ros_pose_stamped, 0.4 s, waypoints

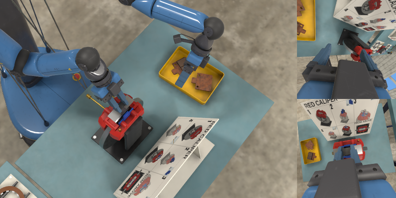R 595 -44 341, 58 0 -82, 0 -100 0, 25. L 685 199 304, -2 -51 -86, 23 -84 49, 94. Base. Camera 950 -411 1716, -20 30 -93, 77 64 4
right_pose: {position: {x: 0.5946, y: -0.0440, z: 0.3405}, orientation: {x: 0.953, y: 0.001, z: 0.303, w: 0.002}}
right_gripper: {position: 0.0254}
left_pose: {position: {x: 0.6851, y: 0.1993, z: 0.3043}, orientation: {x: 0.958, y: 0.110, z: -0.040, w: 0.261}}
left_gripper: {position: 0.0937}
base: {forward: 0.0000, left: 0.0000, turn_left: 0.000}

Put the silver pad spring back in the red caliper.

right_pose: {position: {x: 0.5945, y: -0.0455, z: 0.3322}, orientation: {x: 0.952, y: 0.000, z: 0.305, w: -0.004}}
right_gripper: {position: 0.0117}
left_pose: {position: {x: 0.6848, y: 0.1995, z: 0.3046}, orientation: {x: 0.958, y: 0.110, z: -0.041, w: 0.261}}
base: {forward: 0.0004, left: 0.0000, turn_left: 0.000}
